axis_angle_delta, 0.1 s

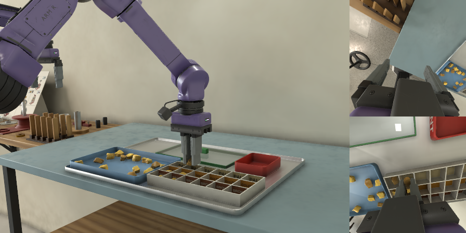R 387 -548 54, 0 0 -100, -30 -95 0, 16. L 586 38 230, 0 0 -100, 0 -100 0, 94. Base. Camera -494 -815 327, 93 33 -17, 33 -94 -3

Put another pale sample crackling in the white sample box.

right position: 0.0 0.0 -0.5; gripper: 1.4
left position: 0.0 0.0 0.0
base: 0.0 0.0 0.0
